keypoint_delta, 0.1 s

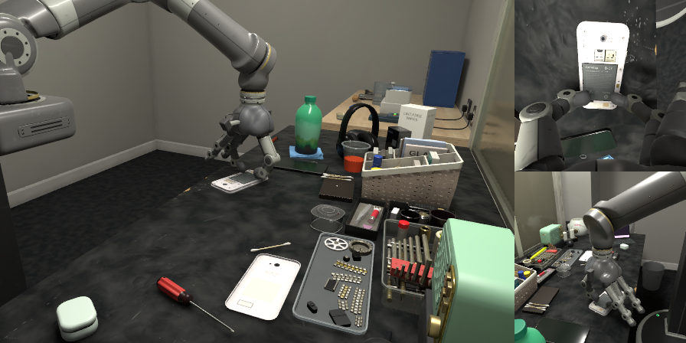R -6 321 869, 0 100 0, -74 0 67, 32, tips 0 -27 160, 30 125 157, 0 27 162, -30 125 157. Camera 1089, 1 34 94, 100 -4 0

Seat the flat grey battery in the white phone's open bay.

R495482494503500498497500504t500501499i500500500m500498499r500500500
